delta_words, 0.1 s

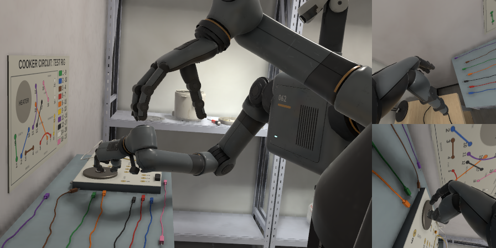R -232 377 1204, -11 72 68, -99 -15 0, 7, tips 16 30 124, 25 62 125, 6 44 75, -13 40 66. L -20 96 664, 0 100 0, 93 0 36, 96, tips 17 13 122, 29 -106 123, 6 -107 125, -18 -107 121. Base. Camera 468, 1 17 99, 100 -8 0

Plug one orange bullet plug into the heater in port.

R left 2 down 33 near 16 tipaway 4 cw 4 tipleft 3 close 1t500500500i500500500m500500499r500500500 L right 0 B500500500
